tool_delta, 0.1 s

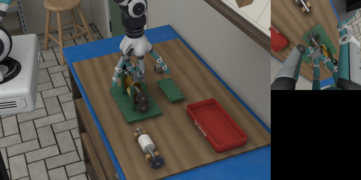R -40 813 1237, 0 100 0, -34 0 94, 17, tips 0 -17 146, 92 -30 144, 7 14 145, -7 14 145, -95 -31 143. Base. Camera 986, -3 58 81, 100 6 0

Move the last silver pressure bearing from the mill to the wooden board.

R501506485500501500508t500540463i498501501m488467473r513467473l503502501 B500500500
